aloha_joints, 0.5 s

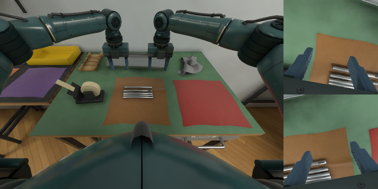R joints 98 16 -97 67 99 -89 49, 558 -83 905, -1 0 -100, 0 -100 0, 71. L joints 100 21 -100 69 101 -87 47, 562 116 905, 0 0 -100, 0 -100 0, 65. Torso joints 302. Base. Head 0 50. Camera 106 0 1225, 64 0 -77, 0 -100 0
[1.746, 0.368, -1.753, 1.210, 1.760, -1.518, 0.819, 0.59, 1.711, 0.288, -1.696, 1.162, 1.734, -1.555, 0.861, 0.64, 0.302, 0.000, 0.000, 0.000, 0.001, 0.872]

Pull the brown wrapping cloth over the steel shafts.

[1.661, 0.345, -1.800, 1.177, 1.720, -1.419, 0.808, 0.59, 1.611, 0.286, -1.724, 1.152, 1.663, -1.460, 0.854, 0.58, 0.301, 0.000, 0.000, 0.000, 0.003, 0.872]
